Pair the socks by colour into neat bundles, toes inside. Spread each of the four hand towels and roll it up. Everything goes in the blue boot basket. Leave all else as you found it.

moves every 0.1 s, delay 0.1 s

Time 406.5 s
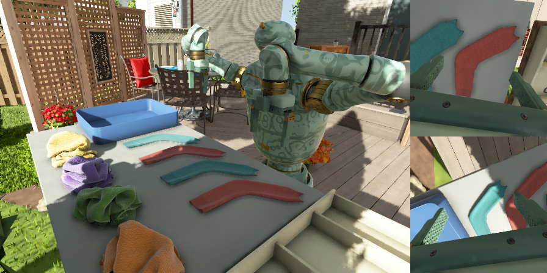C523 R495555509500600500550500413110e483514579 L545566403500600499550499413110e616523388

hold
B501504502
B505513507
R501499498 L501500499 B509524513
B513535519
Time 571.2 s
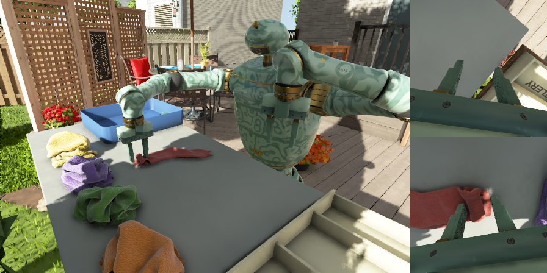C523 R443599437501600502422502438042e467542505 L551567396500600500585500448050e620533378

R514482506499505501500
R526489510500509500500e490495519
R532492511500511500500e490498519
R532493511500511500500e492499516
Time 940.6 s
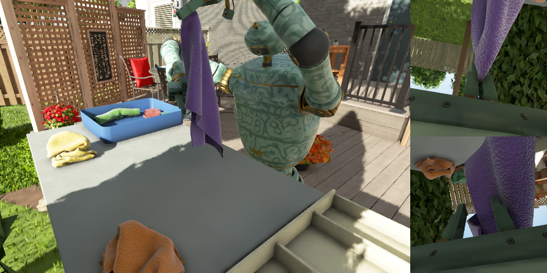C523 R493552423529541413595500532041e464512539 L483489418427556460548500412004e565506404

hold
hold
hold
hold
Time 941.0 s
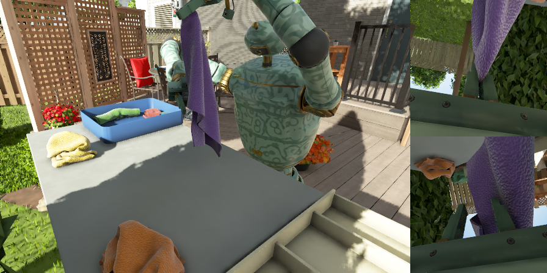C523 R493552423529541413595500532041e464512539 L483489418427556460548500412004e565506404

hold
hold
hold
hold
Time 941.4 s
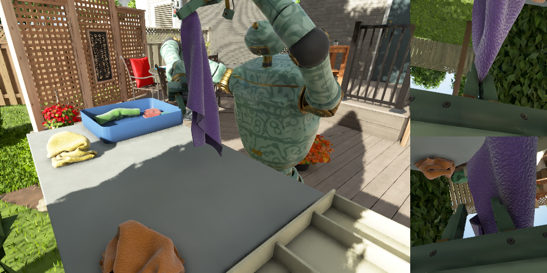C523 R493552423529541413595500532041e464512539 L483489418427556460548500412004e565506404

hold
hold
hold
hold
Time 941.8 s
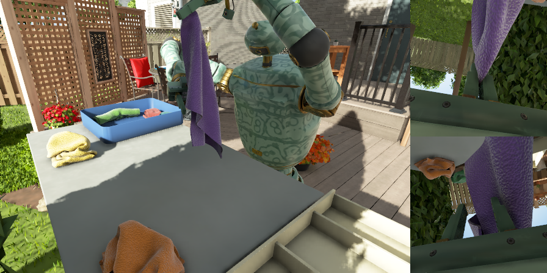C523 R493552423529541413595500532041e464512539 L483489418427556460548500412004e565506404

hold
hold
hold
hold
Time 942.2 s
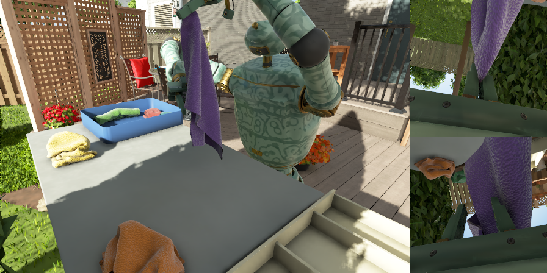C523 R493552423529541413595500532041e464512539 L483489418427556460548500412004e565506404

hold
hold
hold
R501494500500500500497
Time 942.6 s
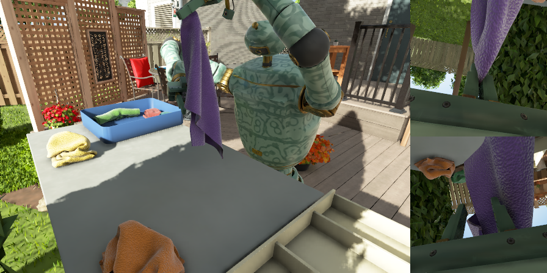C523 R493552423529541413595500532041e464512539 L483489418427556460548500412004e565506404

R501488500500500500496
R501486501
R501486501
R501486501
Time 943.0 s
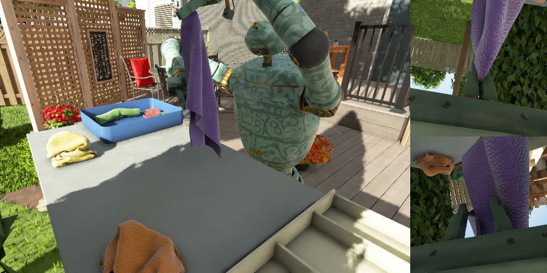C523 R493547423529541413595500532037e465510540 L483489418427556460548500412004e565506404

R501487500
R501492500
hold
R500499501
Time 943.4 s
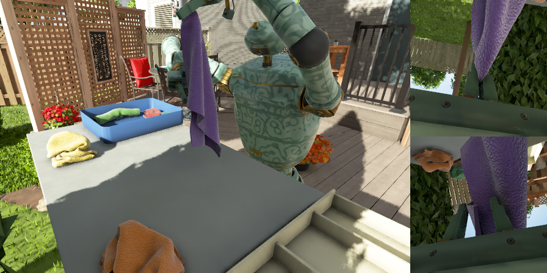C523 R493544423529541413595500532037e466509540 L483489418427556460548500412004e565506404

hold
hold
hold
hold
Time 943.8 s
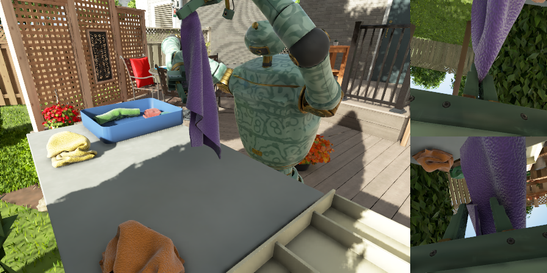C523 R493544423529541413595500532037e466509541 L483489418427556460548500412004e565506404

hold
R501499500
hold
hold
hold
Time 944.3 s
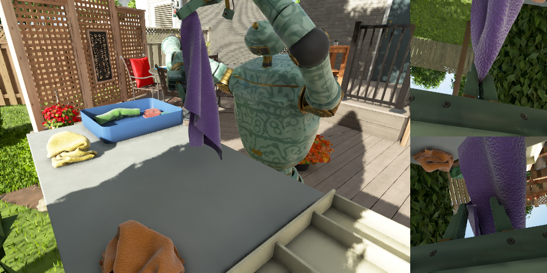C523 R493544423529541413595500532037e466509541 L483489418427556460548500412004e565506404

hold
hold
hold
hold
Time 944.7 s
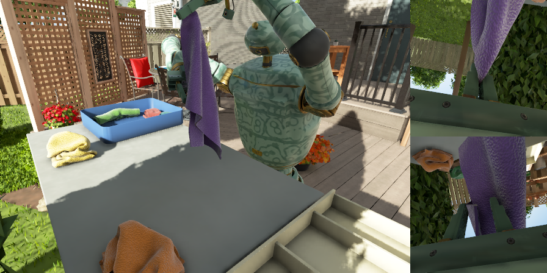C523 R493544423529541413595500532037e466509541 L483489418427556460548500412004e565506404

hold
hold
hold
hold
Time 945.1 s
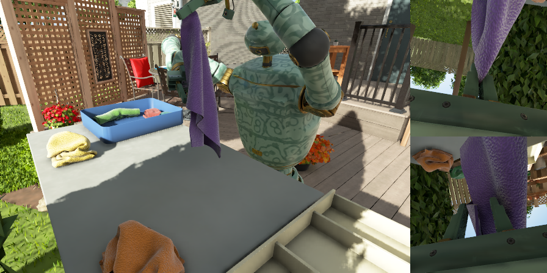C523 R493544423529541413595500532037e466509541 L483489418427556460548500412004e565506404

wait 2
R500499500500501500488
R499498499500501499477
R498498499
R498498499
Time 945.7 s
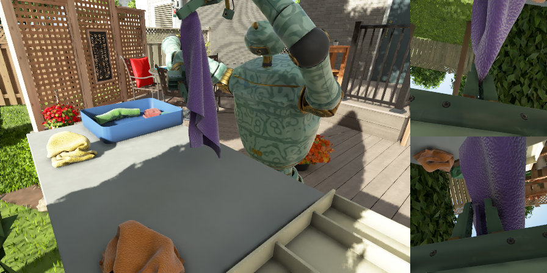C523 R493543422529540413595500531014e466509540 L483489418427556460548500412004e565506404

R499498500
hold
hold
R500499500500500500493
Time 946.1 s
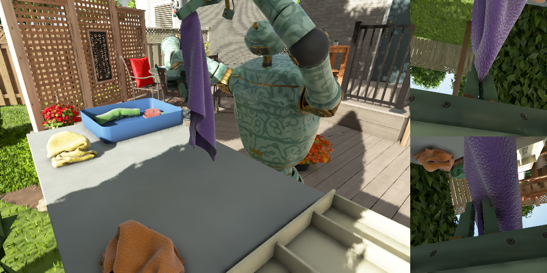C523 R492543422529540413595499531014e465509540 L483489418427556460548500412004e565506404

R501499500500500500494
hold
hold
R500500501
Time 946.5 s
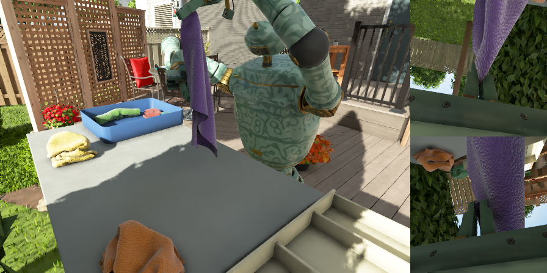C523 R492543422529540413595499531007e465509540 L483489418427556460548500412004e565506404

R500500501500500500495
hold
hold
hold
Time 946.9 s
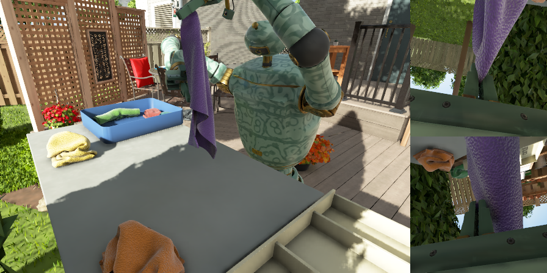C523 R492543422529540413595499531003e465510540 L483489418427556460548500412004e565506404

hold
hold
hold
hold
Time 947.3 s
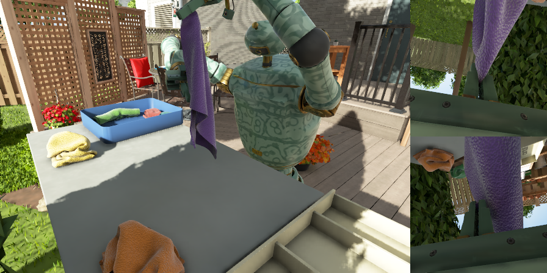C523 R492543422529540413595499531003e465510540 L483489418427556460548500412004e565506404

hold
hold
R489495506502497501500 L501500497500505500500
R478491512503495501500 L502501493500511500500
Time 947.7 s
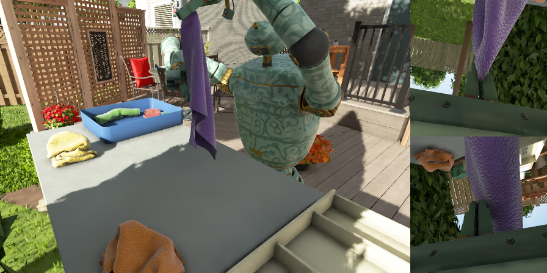C523 R492543422530541414595500532003e464511541 L483489418427556461547500412004e565507403

R474490514503494501500 L501502492500513501500
R474490514503493502500 L502501492500513501500
R475489514503493502500 L503501493500514500500
R475488513503494501500 L502501492500514500500
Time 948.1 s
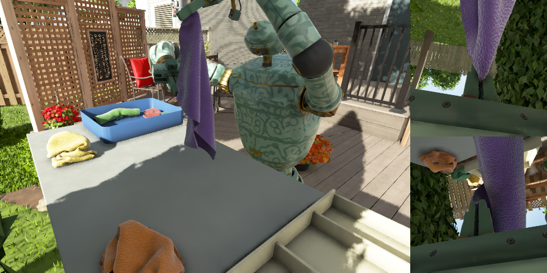C523 R480538428536546419591500541003e460519545 L483489414420556476529500404004e566514397

R476486509503495501500 L500503491500515500500
R479483506504497502500 L500505490500516499500
R481482504504498502500 L499505489500516499500
R481481504504498502500 L499504489500516499500
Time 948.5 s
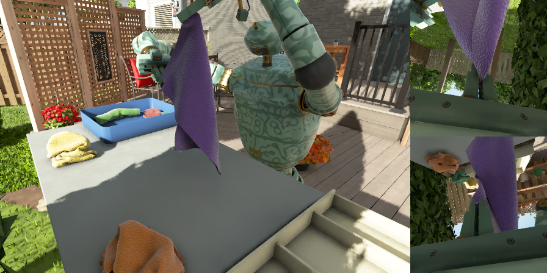C523 R470532432540551424588500547003e461518543 L483491410418557496506500400004e566520393

R479481505504498502500 L499505490499516499500
R479481505504498503500 L499505489499516499500
R481482505504498503500 L500504489500516499500
R481481504504498503500 L500504489499515499500
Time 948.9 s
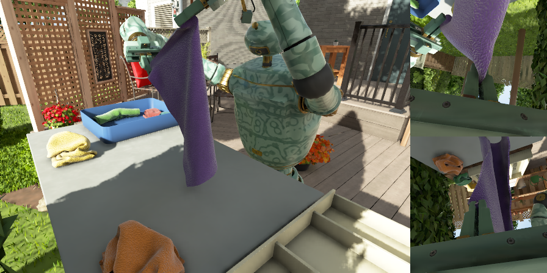C523 R460524434541556428587500550003e464513537 L482494405420558516481500402004e565524392

R483483501502502507500 L498504489494512499500
R486486497500506511500 L496505488489508499500
R487485497499508512500 L496504488487507500500
R487485497499508513500 L496504487486507501500
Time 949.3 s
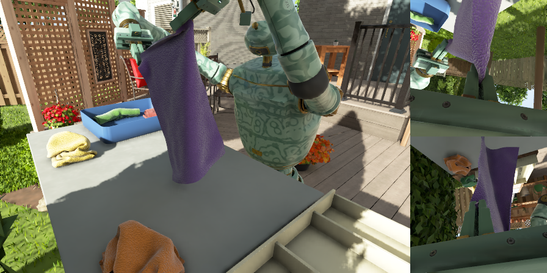C523 R454517433531562428588509546003e468508532 L480497400424561523464491407004e562523394

R487485496500508513500 L496504486486506501500
R487485496499508513500 L496504487487506500500
R486484497499509513500 L496504486486506500500
R485485498499509514500 L495504486486505500500
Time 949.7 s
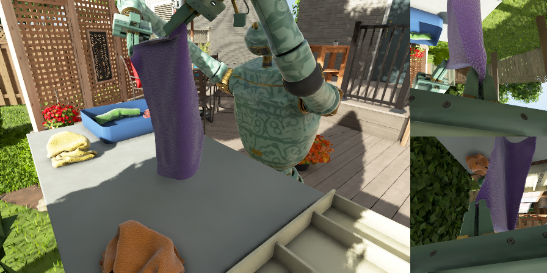C523 R449510431511566425589526536003e472503531 L477499395426564521454474415004e560522397

R484488495499509514500 L493504485486499501500
R483492493498509514500 L491503484486493503500
R482493492498509514500 L491503483486491504500
R482493492498509514500 L491502483486491504500
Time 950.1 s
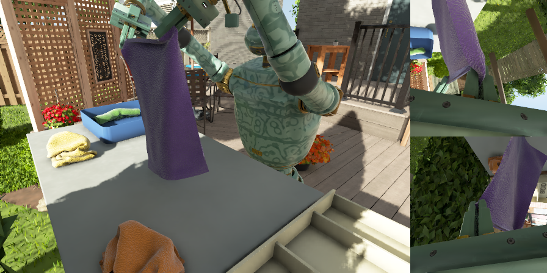C523 R443506427489565424586544526003e475500529 L472502390423563507457456421004e558524397

R483493492497509513500 L491502483486490503500
R482493493497510513500 L491502483486490503500
R482493493498510514500 L491502483486490504500
R483492493498509514500 L492503483487490504500
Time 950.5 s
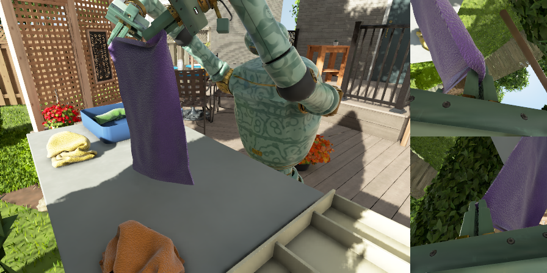C523 R436504422468559425578560514003e479498525 L466503385419557487469440426004e557528397

R489494497498506509500 L497501487491493502500
hold
R496497505499502501500
hold
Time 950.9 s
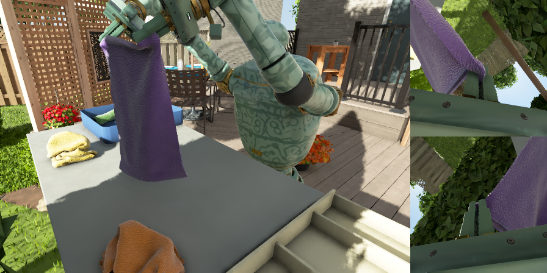C523 R434503419459554427573568509003e480497524 L463504382418553477476433430004e556529396

hold
hold
hold
hold
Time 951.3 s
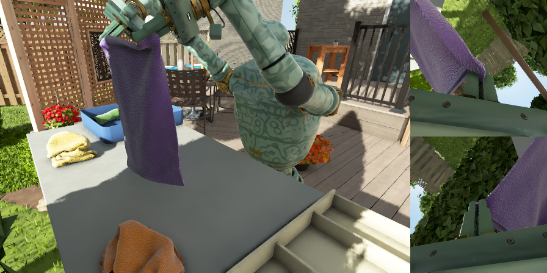C523 R434503419459554427573568509003e480497524 L463504382418553477476433430004e557529396

hold
R505510511501501500500e494499517 L514512502498497497500
R514522519e489499531 L523525509497497495500
R518526522502501500500e487503533 L526529511496498495500
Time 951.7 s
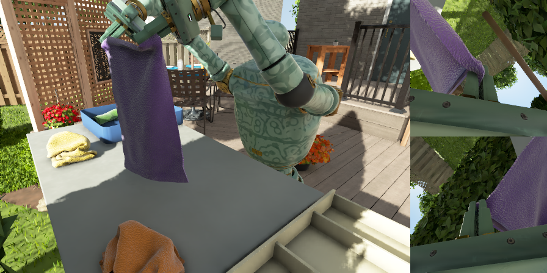C523 R436507421459555427573568510003e478497530 L466507384419554476476432430004e559534393

R519527521503501499500e487506527 L526530511497499494500
R519529522505500498500e487509524 L527531512499500492500
R521530523506499497500e488509521 L528532514500500490500
R521530523507498496500e489510518 L528532514500501489500
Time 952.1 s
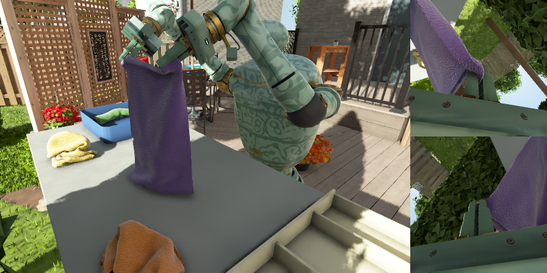C523 R446519429460559430573566515003e473500539 L476520392422559477470434432004e565543387

R522530524508498496500e491509517 L528532514500502489500
R522530523508498496500e492509515 L527532514500502489500
R522530523508498496500e491510513 L528532514500501489500
R522530524508498496500e492510512 L528532514500501489500
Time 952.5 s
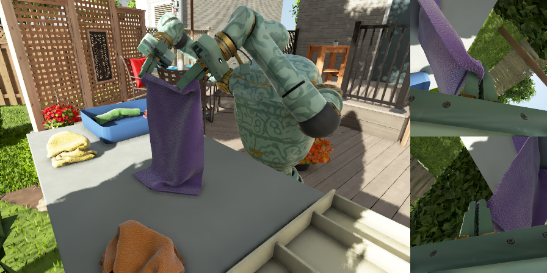C523 R456533437467569435576560525003e469504545 L486534400429568482459440432004e572546382

R522531524508498496500e495507511 L528532515501502489500
R522531523508497496500e498503511 L528533514501502488500
R522530523509497496500e498503510 L528532514500502489500
R523529524509498496500e497504508 L528531515500502489500
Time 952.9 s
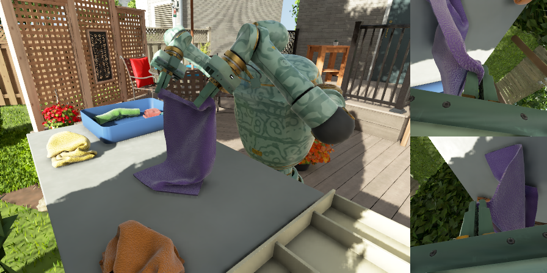C523 R466547446474578442577552536003e467507549 L497548408438578488448448432004e579549379

R523530524508498496500e497505507 L528532515500503488500
R522531523509498496500e498503505 L528532515500503488500
R521531522510497496500 L527532514500503488500
R522530522510497496500 L527532514500503488500
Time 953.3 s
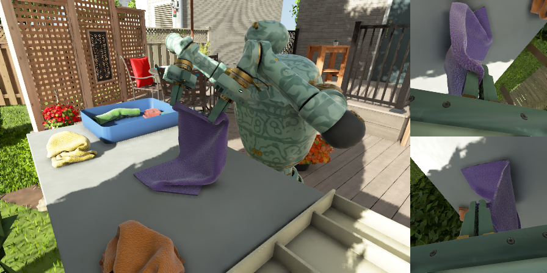C523 R477560454481585452578543546003e466508550 L507561416449585493438457434004e583550378

R522530523510497496500 L527531514500503488500
R522530523510497496500 L527531514500503488500
R522531523510497496500 L527532515500504488500e504506499
R522530523510497496500 L527531514500504488500e501508500
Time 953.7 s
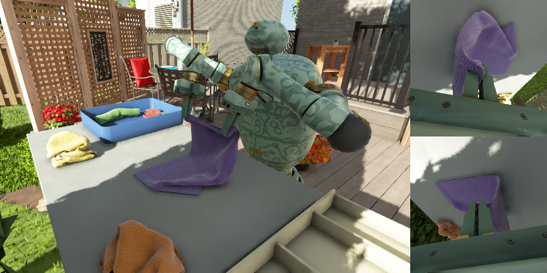C523 R487573462489592463577532555003e464511548 L517574424461592498429468437004e586553377

R522530524510497496500 L527531515499504488500
R522529523510497496500e498504491 L527531515499504488500
R522529523510497496500e499504488 L527529514500504488500
R518525520509497497500 L524526511500503489500
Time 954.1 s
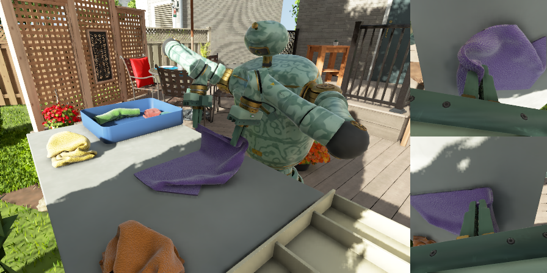C523 R496586470496597475575519563003e463513543 L527587432475597502422480441004e586558378

R513521517508498497500 L518523508500502491500
R511520516507499497500 L516521506500502491500
R511519515507499497500 L517520506500502491500
R511519515507499497500 L517520506500502492500
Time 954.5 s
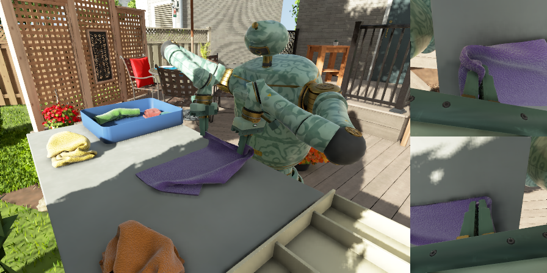C523 R503596475502599484574510567003e461517538 L534597437485599505418491443004e585562378

R510518515507499497500 L516518505500502492500
R506511511 L512511502
hold
R500500507502500500500
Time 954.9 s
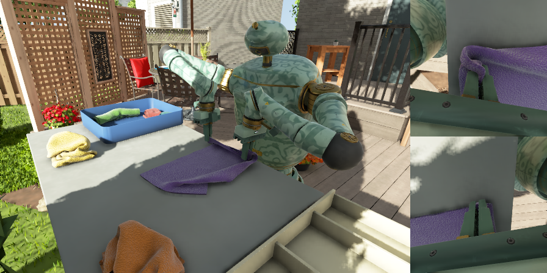C523 R506602478506599490573503568003e461520535 L537602440492599508417497444004e585565379

L505502497
hold
hold
hold
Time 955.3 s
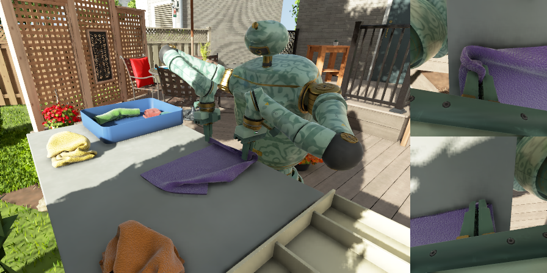C523 R506602478506599490573502568003e460520535 L537603440492599508417497444004e585565379

L503503500498501497500
L501505503498502496510
hold
L504501499498501498522
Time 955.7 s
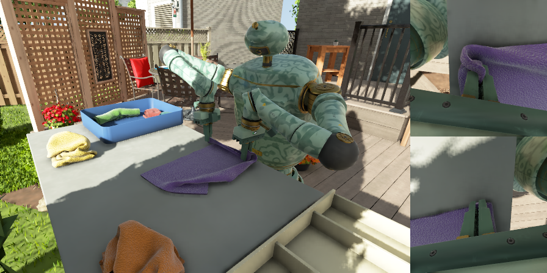C523 R506602479506599491573502568003e461520536 L537604441494600508416499445004e583565379

L505500499
L504499499499500498525
L504494498e499495500
L503487498e498490499
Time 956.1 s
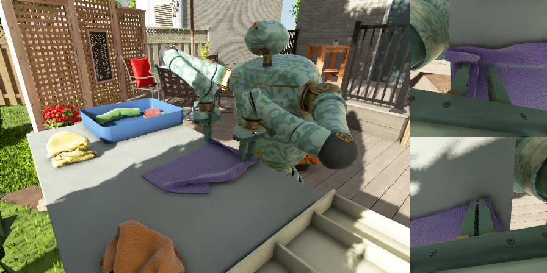C523 R506602479505599491573502568003e461520536 L538603441495600507416500445029e583564379

L502484498499500500503e499486498
L502484497499500500505e500485498
L502483498e500486499
L501483496500500500503e502486499
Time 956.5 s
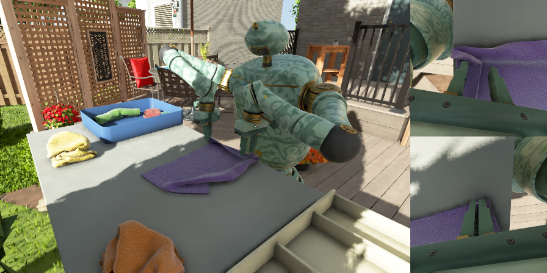C523 R506602479505599491573502568003e461520536 L539595440495600506416500445034e583558378

L502482489501499500500
L503481481502497500503
L504480476502497501500
L504482478502497501500
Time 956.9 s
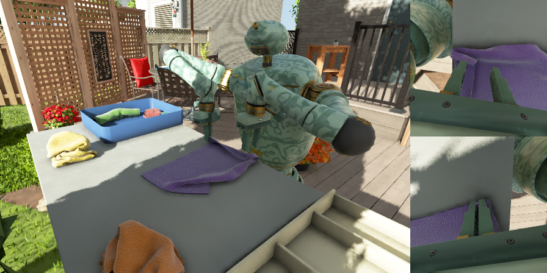C523 R506602479506599491573502568003e461520536 L540587432494599508418500443040e591552376

L502489487
hold
hold
hold
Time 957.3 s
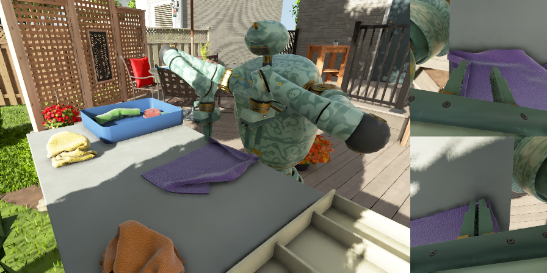C523 R506602479506599491573502568003e461520536 L540584429494599509419501441040e594551375

L500500501500493497500
L500501502500486494500
L499502504501484493500
L499502504501484493497
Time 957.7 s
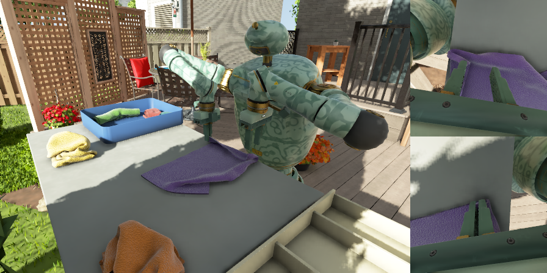C523 R506602479505599491573502568003e461520536 L540585429500600509430507429040e592548376

L499501503501485493500
L499501503501485493500
L499501504501484493500e492497502
L499501504501484493500
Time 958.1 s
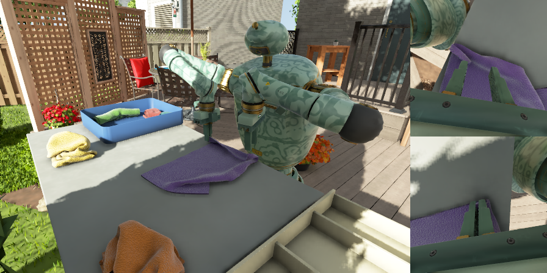C523 R506602479505599491573502568003e461520536 L539586431509599512451514414037e589545377

L499502504501485493500
L499501504501485493497
L499501504501484493500
L498501504501484493500
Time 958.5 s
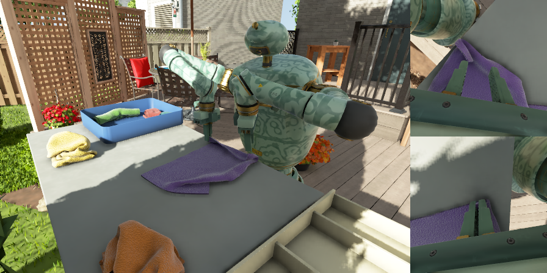C523 R506602479505599491573502568003e461520536 L538587432516597516475520405034e586543378

L498501504501485493500
L499501504501485493500
L499501504501485493500
L499502504501484493500
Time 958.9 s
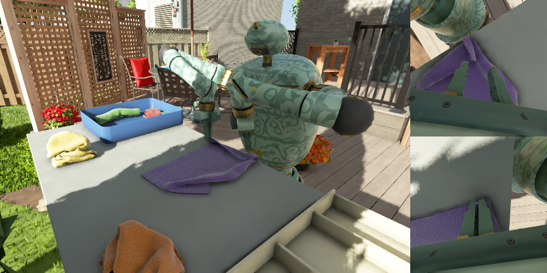C523 R506602479505599491573502568003e461520536 L537588434523595522500523403034e584541378

L500504504499485493497
L502506505497486493500
L502506505496486493500
L502506505497485493500
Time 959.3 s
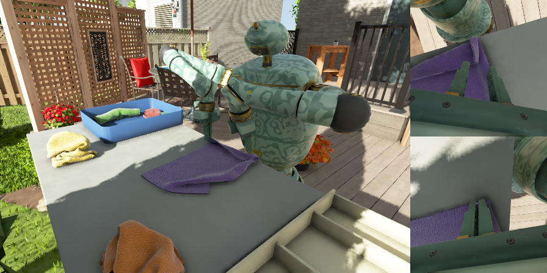C523 R506602479506599491573502568003e461520536 L538590436528593524524518405031e582539379

L503507505497485493500
L503507505496486493500
L502507505496486493500
L502506505496486493497e496501501
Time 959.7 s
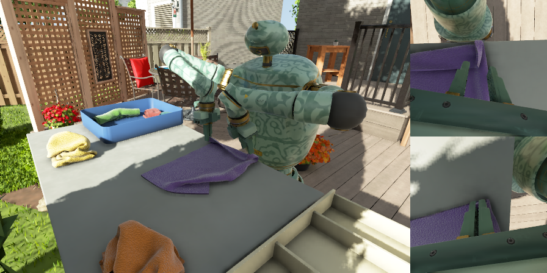C523 R506602479506599491573502568003e461520536 L539594438533591526547509412031e580538380

L503507505496486493500
L503507505497487493500
L504509505498491496500
L505512505
